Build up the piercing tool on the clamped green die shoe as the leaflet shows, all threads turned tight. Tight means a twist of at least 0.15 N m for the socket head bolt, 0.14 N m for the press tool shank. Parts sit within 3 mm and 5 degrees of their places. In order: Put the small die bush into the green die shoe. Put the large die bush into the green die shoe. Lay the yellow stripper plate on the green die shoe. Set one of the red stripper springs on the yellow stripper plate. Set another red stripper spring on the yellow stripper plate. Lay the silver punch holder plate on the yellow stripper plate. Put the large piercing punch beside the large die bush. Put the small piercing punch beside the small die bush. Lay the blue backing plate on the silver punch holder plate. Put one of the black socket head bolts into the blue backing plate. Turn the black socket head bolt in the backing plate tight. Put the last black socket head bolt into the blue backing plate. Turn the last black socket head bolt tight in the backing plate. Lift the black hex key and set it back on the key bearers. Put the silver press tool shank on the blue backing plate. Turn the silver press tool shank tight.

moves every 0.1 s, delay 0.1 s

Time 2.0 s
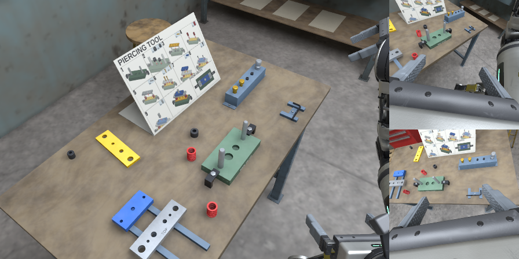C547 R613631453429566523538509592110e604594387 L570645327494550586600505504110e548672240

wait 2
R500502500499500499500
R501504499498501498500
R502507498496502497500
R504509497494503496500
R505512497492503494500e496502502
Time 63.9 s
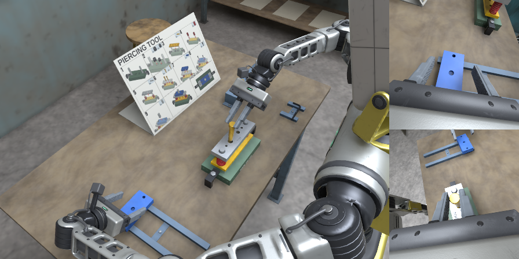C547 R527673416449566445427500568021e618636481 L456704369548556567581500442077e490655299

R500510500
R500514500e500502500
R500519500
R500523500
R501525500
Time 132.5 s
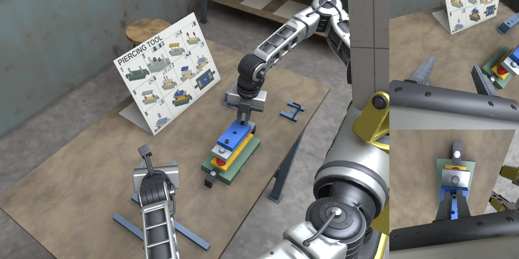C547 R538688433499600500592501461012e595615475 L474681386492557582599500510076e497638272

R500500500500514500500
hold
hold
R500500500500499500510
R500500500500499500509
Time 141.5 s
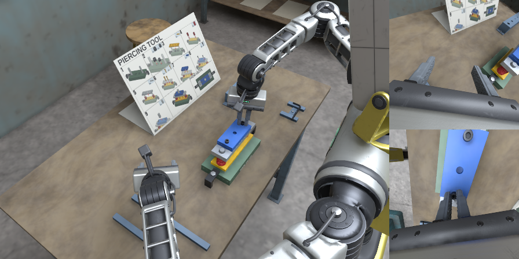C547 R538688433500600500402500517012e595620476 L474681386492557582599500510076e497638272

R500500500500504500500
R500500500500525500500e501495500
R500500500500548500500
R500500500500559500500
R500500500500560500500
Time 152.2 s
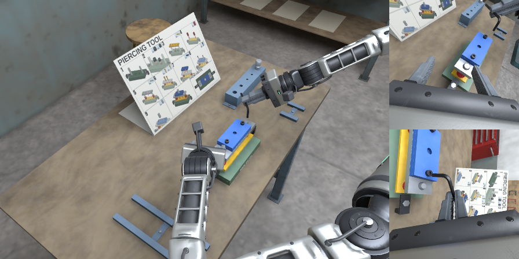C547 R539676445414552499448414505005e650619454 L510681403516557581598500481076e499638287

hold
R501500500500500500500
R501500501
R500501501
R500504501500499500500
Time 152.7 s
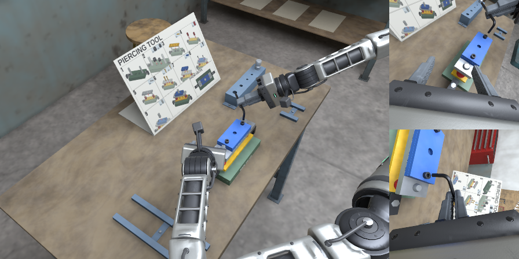C547 R535676443413549498451413489005e649622454 L510681403516557581598500481076e499638287

R500507500
R501507500
R500505500
R500504500
R500504500
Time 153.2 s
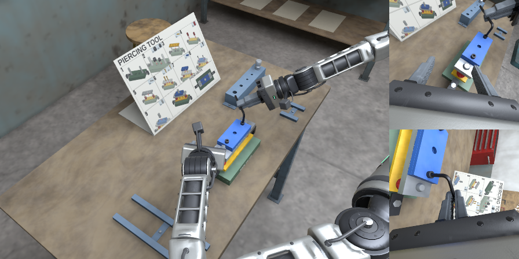C547 R535679443413549498451413489005e649624454 L510681403516557581598500481076e499638287

R500503500501500500500
hold
R501501501
hold
hold
R501501501501504500500
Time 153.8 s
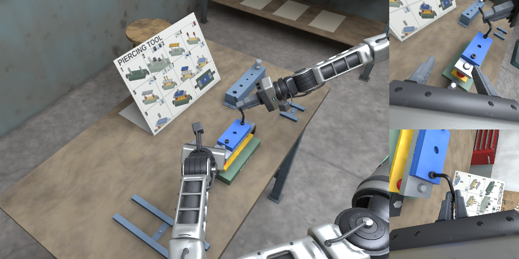C547 R534680443413549498452413488005e649626454 L510681403516557581598500481076e499638287

R502502502502508501500
R504501502501511501500
R506501503500513500500
R507501503500513500500
R508501502500514500500
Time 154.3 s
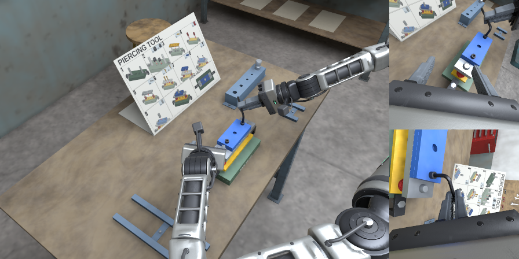C547 R536680444413548511451413494005e651634455 L510681403516557581598500481076e499638287

R509501502500515500500
R509501501500514499500
R509500501500514499500
R510500500500514500500e492503499
R508500500500509500500e494501499
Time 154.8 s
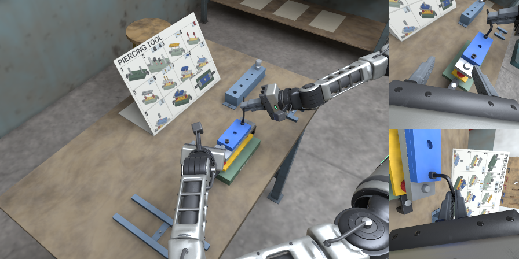C547 R538680444417548530451413504005e649641454 L510681403516557581598500481076e499638287

R505500501499503499500
R500501501499494499500
R496500501499488499500
R496493501500489499500
R495486498501493500500
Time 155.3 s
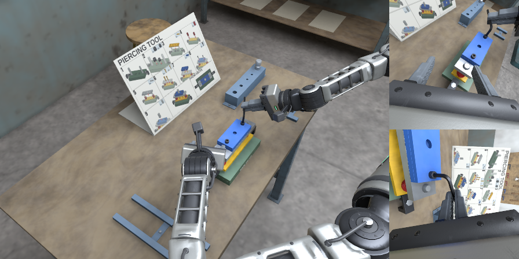C547 R539680444418548530451413505005e649640454 L510681403516557581598500481076e499638288

R488484488501491499500
R479485477500486499500
R475488474499483499500
R475492473499481500500e480479497 Le500499500
R476497473500481500500e478478496
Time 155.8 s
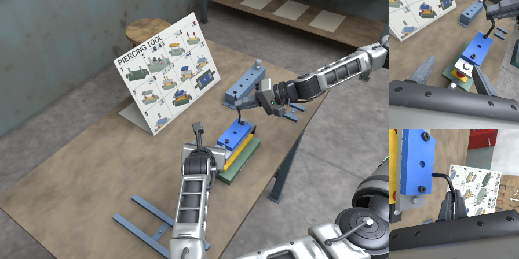C547 R531673437414549513450414495005e645632454 L510681403516557581598500481076e499638288

R476500473500482501500e473478493
R479506476500485501500e475489493
R484511482500488501500
R492509490
hold
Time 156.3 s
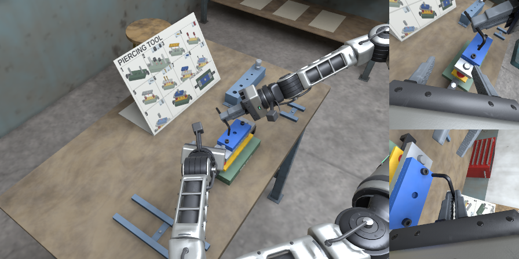C547 R519675424414548486455413480005e632625451 L510681403516557581598500481076e499638288

hold
hold
R500505500500499499500
R500508500
R499507500
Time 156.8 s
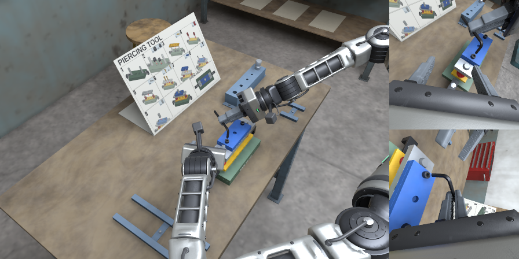C547 R519676423414548485455413480005e631625451 L510681403516557581598500481076e499638288

R500505500
R500505500
R500504500
R500503500
hold
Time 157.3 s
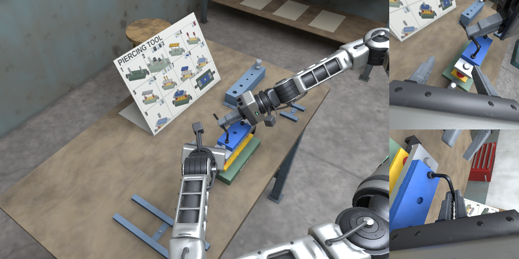C547 R519679423414549484455413479005e631627451 L510681403516557581598500481076e499638288

R500502500500499499500
hold
hold
R500501500501501500500
R500500500
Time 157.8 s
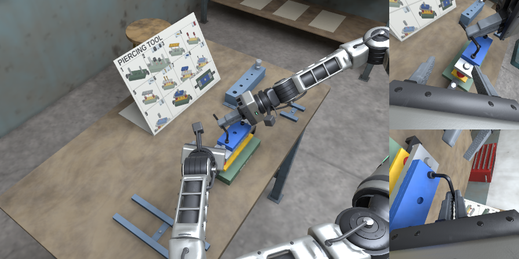C547 R518680423414549484454413479005e630626450 L510681403516557581598500481076e499638288

R500500499
hold
R501499498
R502499499
hold
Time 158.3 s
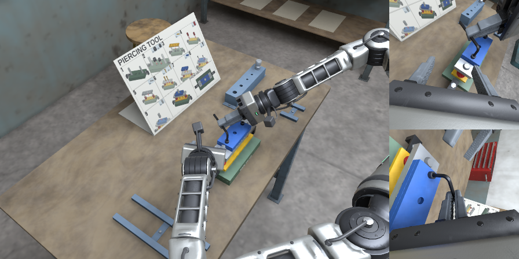C547 R519680423414549485454414479005e631628451 L510681403516557581598500481076e499638288

R501500500499500500500
R501500501
R500500501
R499499501
R499499500
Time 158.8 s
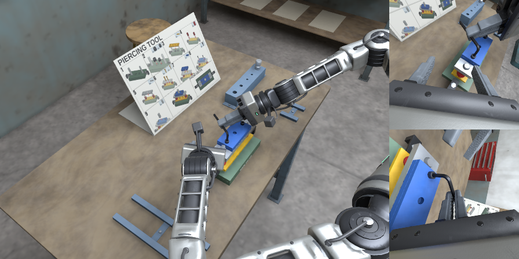C547 R519680423414549485455413480005e631628451 L510681403516557581598500481076e499638288

R500500500
hold
R501501500
hold
hold
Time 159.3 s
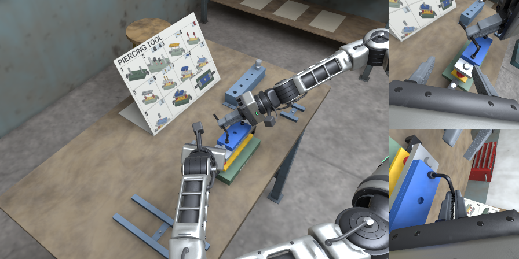C547 R519680423414549485454413479005e631628451 L510681403516557581598500481076e499638288

R501502500500502500500
R502502500500505500500
R504501501500508500500
R505501501500511500500
R507501502500513500500
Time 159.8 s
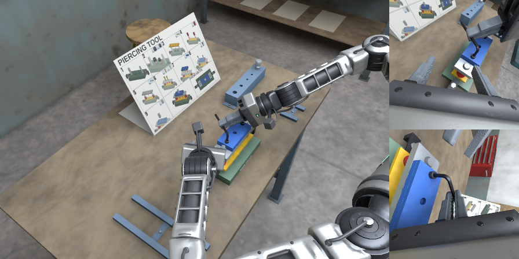C547 R519680423413549491453413483005e633634451 L510681403516557581598500481076e499638288

R508501502500513500500
R508501501499513499500
R509501501499514499500
R509501501499514499500
R509501500499513499500
